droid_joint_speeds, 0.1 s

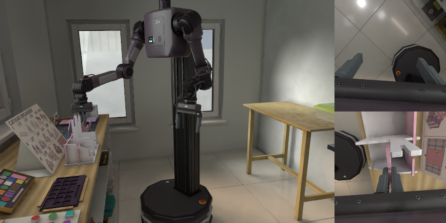R joints 26 1 -8 57 -33 -82 -20, 558 -151 885, 0 0 -100, 87 -50 0, 4. L joints -31 -9 43 116 -62 -68 31, 245 371 902, 17 3 -99, 17 -99 0, 110. Torso joints 920. Base. Camera 1057 1187 1251, -63 -75 -22, -76 65 -3

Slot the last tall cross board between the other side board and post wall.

[0.05, 0.02, -0.04, -0.13, 0.04, 0.09, -0.02, 1.00, 0.00, 0.00, 0.00, 0.00, 0.00, 0.00, 0.00, 0.00, 0.000, 0.000, 0.000, 0.00]
